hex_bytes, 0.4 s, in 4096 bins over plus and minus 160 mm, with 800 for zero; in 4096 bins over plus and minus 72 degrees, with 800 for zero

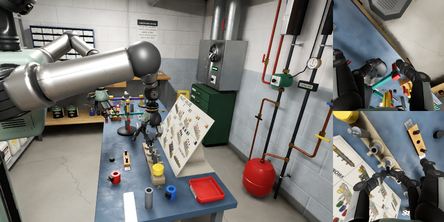R -54 449 815, -2 100 0, -96 -2 26, 4, tips 0 -12 144, 23 78 145, 0 9 146, -23 85 142. L -354 410 1018, 0 100 0, -86 -1 51, 32, tips 0 26 145, 23 -101 131, 0 -24 146, -23 -102 129. Base. Camera 564, 2 35 94, 100 -5 0

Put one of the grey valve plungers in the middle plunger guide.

8047FD899800800800FFF800800800800800800800800800800800800800800800800800800BD5800800800800800800800800800800800800800800800
